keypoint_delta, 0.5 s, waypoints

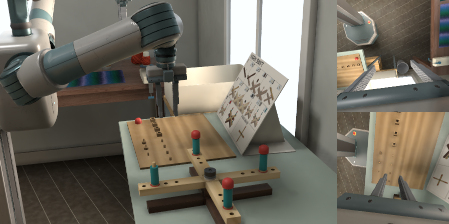R -22 524 1418, 0 100 -1, 98 0 19, 41. L -220 328 2030, 0 100 0, -19 0 98, 128. Base. Camera 673, -1 34 94, 100 4 0

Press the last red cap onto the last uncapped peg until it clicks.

R411544689499500502499500502 L500500500500500500500500500 B500500500
